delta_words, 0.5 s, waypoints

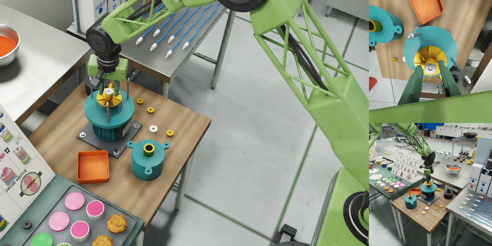R -118 985 871, 0 100 0, -100 0 7, 36. Base. Camera 1190, 10 78 62, 99 -12 0

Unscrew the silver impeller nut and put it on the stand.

R tipaway 0 close 36 B500500500
